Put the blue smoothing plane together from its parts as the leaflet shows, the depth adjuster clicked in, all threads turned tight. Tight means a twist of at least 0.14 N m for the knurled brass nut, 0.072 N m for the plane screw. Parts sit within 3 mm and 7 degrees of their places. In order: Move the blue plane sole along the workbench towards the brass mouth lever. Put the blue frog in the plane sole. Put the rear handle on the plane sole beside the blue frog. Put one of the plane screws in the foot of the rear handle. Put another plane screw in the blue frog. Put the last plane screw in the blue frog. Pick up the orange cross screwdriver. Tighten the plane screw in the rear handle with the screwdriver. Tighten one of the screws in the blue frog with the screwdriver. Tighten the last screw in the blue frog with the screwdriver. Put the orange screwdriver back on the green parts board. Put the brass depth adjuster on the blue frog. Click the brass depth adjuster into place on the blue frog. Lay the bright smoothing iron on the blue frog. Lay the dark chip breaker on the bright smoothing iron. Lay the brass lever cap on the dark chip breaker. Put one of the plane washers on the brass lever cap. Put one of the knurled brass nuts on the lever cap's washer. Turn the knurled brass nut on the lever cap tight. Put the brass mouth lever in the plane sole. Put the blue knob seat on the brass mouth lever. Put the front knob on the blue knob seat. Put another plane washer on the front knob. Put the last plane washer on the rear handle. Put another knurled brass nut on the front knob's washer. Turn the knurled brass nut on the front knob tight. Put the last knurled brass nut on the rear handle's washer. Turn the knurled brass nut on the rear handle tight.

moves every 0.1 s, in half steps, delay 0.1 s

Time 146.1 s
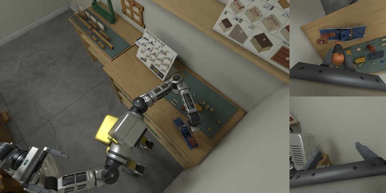C562 R412658256592524469470493405110e372710243 L564784334512599499506500600031e539740403

L500508497500608503500
L498508499500568503500
L500508500499526502500
hold
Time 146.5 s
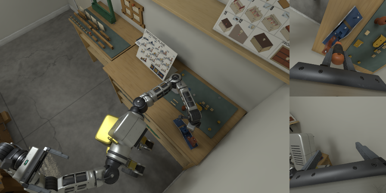C562 R412658256592524469470493405110e372710243 L564784333509599494554500584031e538741405

hold
L498500499
L498492499500494500500
L500492500500454500500e502488494
L500494500499410502500e506484487
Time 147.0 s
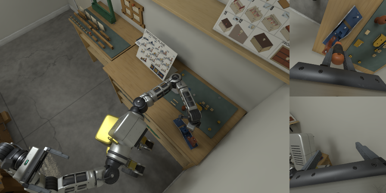C562 R412658256592524469470493405110e372710243 L564783333510599494549500587031e538740405

L500498500500390500500
L500500503500386500500
L500500503500386500500
L499500502500386500500
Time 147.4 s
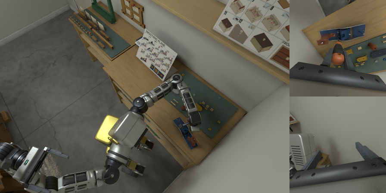C562 R412658256592524469470493405110e372710243 L564783334511599502470501595031e540739401

L500500500500386500500
L499500502500388500500e509490481
L497500500500388500500
L497498500500386497500
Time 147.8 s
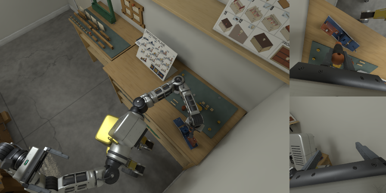C562 R412658256592524469470493405110e372710243 L564783334505599510409500541031e542737397

L498500499501386498500
L498500499500386500500
L498500499500386500500e499494502
L500498500500386500500
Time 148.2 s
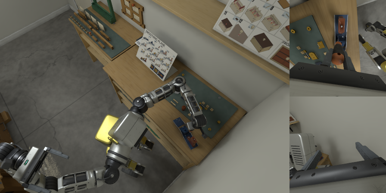C562 R412658256592524469470493405110e372710243 L563783334496599510410500457031e543737396

L500498500501386498500
L498500499501386498500
L498500499498386499500
L500500500498386499500
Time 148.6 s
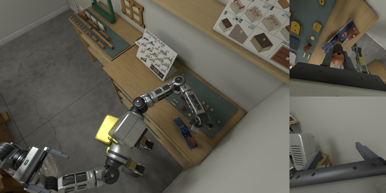C562 R412658256592524469470493405110e372710243 L563783333490599504473501404031e541737398

L501500498500386500500e489494519
L501500498502386501500
L501498498500388500500
L500500500500396500500
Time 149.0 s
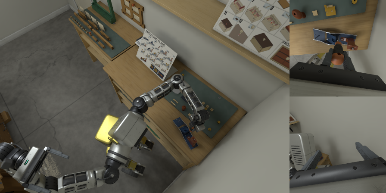C562 R412658256592524469470493405110e372710243 L563783333490599495555501417031e539737402

L500502500500434500500
L500504500500476500500
L500506500
L500508500500508500500
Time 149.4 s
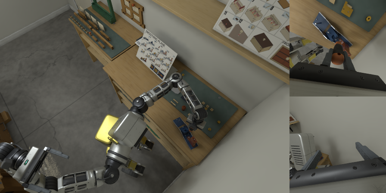C562 R412658256592524469470493405110e372710243 L563784333493599491583501445031e538737404

L500508500500546500500
L500506500501590498500e510496482
L500508500501612498500
L500508503500616500500
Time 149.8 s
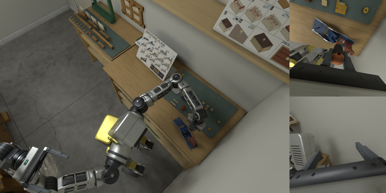C562 R412658256592524469470493405110e372710243 L563784333490599495551501414031e540737401

L500508503500614500500
L502508501500614500500
L502508501500616500500
L502506501498616499500e504498493
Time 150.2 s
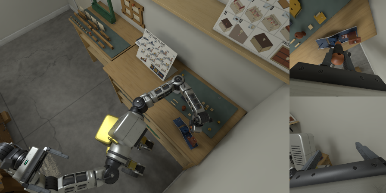C562 R412658256592524469470493405110e372710243 L563784333489599505469501405031e542738397

L502508501498616499500
L503508500498616499500
L503508500499616502500
L504506498499616502500
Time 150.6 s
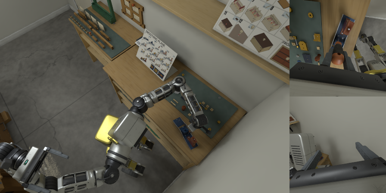C562 R412658256592524469470493405110e372710243 L563784334496599511408501461031e543738396

L503508500497616500500e495500509
L503508500497616500500
L501508498497616500500
L503508497499616502500
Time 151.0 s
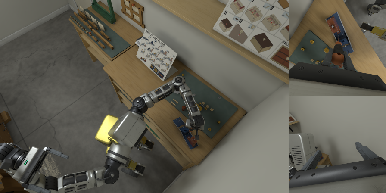C562 R412658256592524469470493405110e372710243 L563784334506599510410501544031e542738398

L503508497499616502500
L500508497499616502500
L500508497499616502500e486504525
L500508497499616504500e489504519
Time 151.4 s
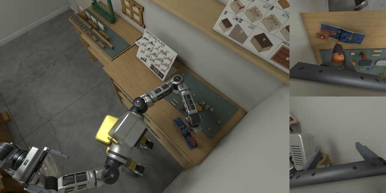C562 R412658256592524469470493405110e372710243 L564784334512599503475500597031e539739402

L500508497500616503500e489504519
L498508499500608503500
L498508499499568502500
hold
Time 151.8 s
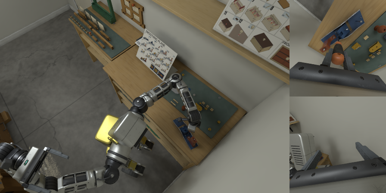C562 R412658256592524469470493405110e372710243 L564784333510599494551500586031e537740405

hold
L500508500500502503500
hold
hold
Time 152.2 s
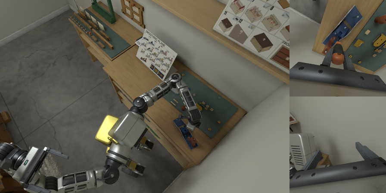C562 R412658256592524469470493405110e372710243 L564784333509599493555501584031e538740405

L497500500
L497492500500492500500
L497492500502454501500
L500496500502410501500
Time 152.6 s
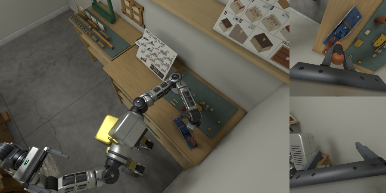C562 R412658256592524469470493405110e372710243 L564784333510599494549501587031e538739405

L502498501500390500500
L502498501498388499500
L500500500498386499500e509488484
L499500502500386500500
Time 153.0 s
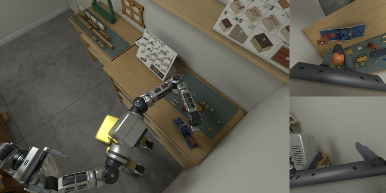C562 R412658256592524469470493405110e372710243 L564783334511599502471501596031e540738401

L499498502500386500500
L499500502500386500500
L498500499500386500500
L498500499500386500500e505492488
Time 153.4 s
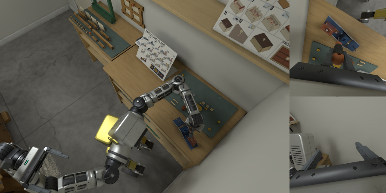C562 R412658256592524469470493405110e372710243 L564783334505599510408500540031e542737397

L498500499501386498500
L497498500501386498500
L497500500500388500500
L500500500498386499500
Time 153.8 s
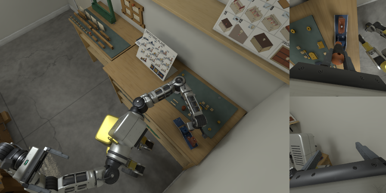C562 R412658256592524469470493405110e372710243 L563783334496599510410501457031e542737396

L500500500501386498500
L498500499500386500500e494494510
L500500497500386500500
L501498498500386500500
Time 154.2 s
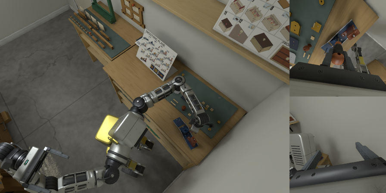C562 R412658256592524469470493405110e372710243 L563783333489599503473500404031e541736398

L500500500501386498500
L498500499501388498500
L501500498500388500500e487496521
L501500498500394500500
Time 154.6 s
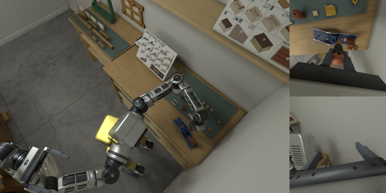C562 R412658256592524469470493405110e372710243 L563783333491599495555501416031e539736402

L500502500500432500500
L500504500
L500506500
L500508500500508500500
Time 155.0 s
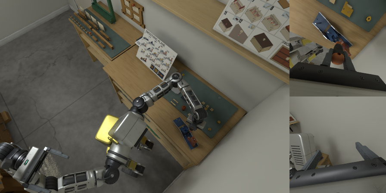C562 R412658256592524469470493405110e372710243 L563784333493599491583501445031e538736404

L502508501500546500500
L500506503500590500500
L500508503501612498500e511498481
L500508500501616498500
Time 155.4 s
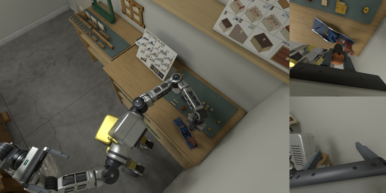C562 R412658256592524469470493405110e372710243 L563784333490599494552501414031e540737401

L502508501501614498500
L502508501498616499500
L503508503498616499500
L503508500498616499500e505502491
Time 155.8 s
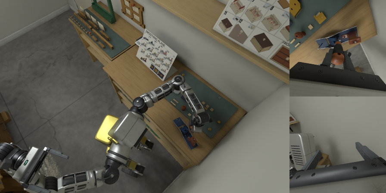C562 R412658256592524469470493405110e372710243 L563784334489599505469501405031e542737397

L503508500498616499500e502496494
L503508500498616499500
L503508500497616500500
L504508498497616500500
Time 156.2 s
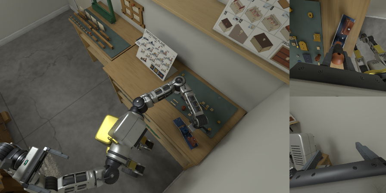C562 R412658256592524469470493405110e372710243 L563784334496599512408501461031e543737396

L504508498497616500500
L504508498496614502500
L503508497496614502500e490502521
L500508497497616500500
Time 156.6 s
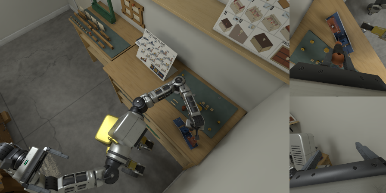C562 R412658256592524469470493405110e372710243 L564785334505599511410500544031e542737398

L500508497499616502500
L501508496497616503500
L500508497499616504500
L500508497499616504500
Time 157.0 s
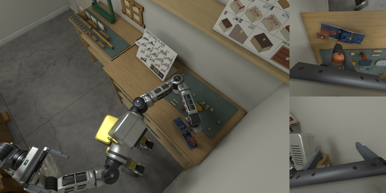C562 R412658256592524469470493405110e372710243 L564785334512599503474500597031e540739402

L498508499500616503500e487504521
L498508499500608503500
L498508499500568503500
L498508499500526503500
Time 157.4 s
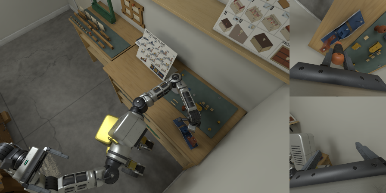C562 R412658256592524469470493405110e372710243 L564785333510599494550500586031e538740405

hold
hold
L499500502
L499492502499494502500
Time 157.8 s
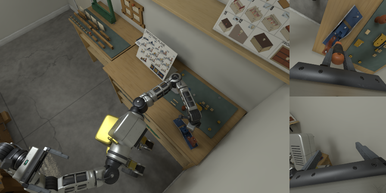C562 R412658256592524469470493405110e372710243 L564785333509599493555500584031e538740405

L499492502500454500500
L497494500502410501500
L500498500502390501500
L502500501500386500500e510490482
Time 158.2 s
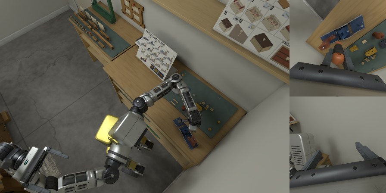C562 R412658256592524469470493405110e372710243 L564783333510599499502500600031e539739403

L500500500498386499500
L499500502498386499500
L499500502500386500500
L499500502500386500500e509490481
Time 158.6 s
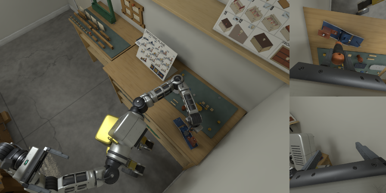C562 R412658256592524469470493405110e372710243 L564783334508599507426501567031e541738399

L500500500500386500500
L498498499501388498500
L497500500501388498500
L498500499500386500500e501494496
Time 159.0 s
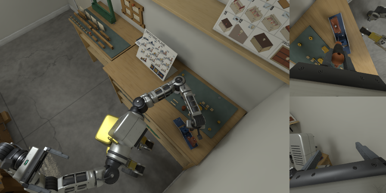C562 R412658256592524469470493405110e372710243 L563783334500599511401501488031e542737396

L498500499500386500500
L500498500498386499500
L500500500498386499500
L498500499500386500500
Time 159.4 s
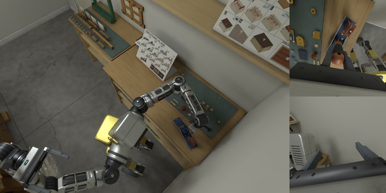C562 R412658256592524469470493405110e372710243 L563783334491599506444500417031e542736397

L498500499502386501500e494494510
L498500499500386500500
L501498498501386498500
L501500498500386500500
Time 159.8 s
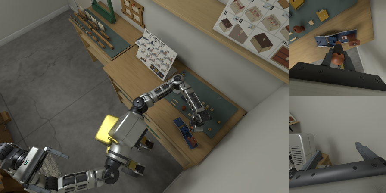C562 R412658256592524469470493405110e372710243 L563783333489599498526501403031e540736400

L501500498500386500500
L500500500500394500500
L500502500500434500500e491494513
L500504500
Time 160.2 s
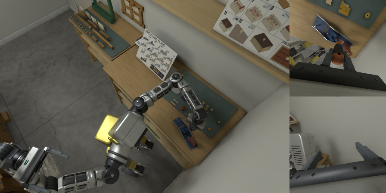C562 R412658256592524469470493405110e372710243 L563784333493599491583500444031e538736404

L500506500
L500508500500508500500
L502508501501546498500
L502506501501590498500
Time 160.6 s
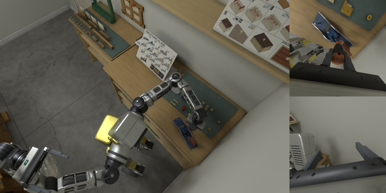C562 R412658256592524469470493405110e372710243 L563785333492599492575501434031e538736403

L502508501501610498500
L502508501501614498500
L502508501500616497500e509498484
L503508503498616499500
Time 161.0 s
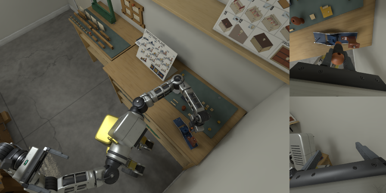C562 R412658256592524469470493405110e372710243 L563785333488599501501501400031e541736399

L503508503498616499500
L503508500498616499500
L503508500498616499500
L503508500498616499500e500498500
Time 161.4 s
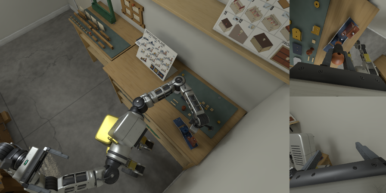C562 R412658256592524469470493405110e372710243 L563785334493599510425501434031e543737396

L503508500497616500500
L504508498497616500500
L504508498497616500500
L503508497496616502500
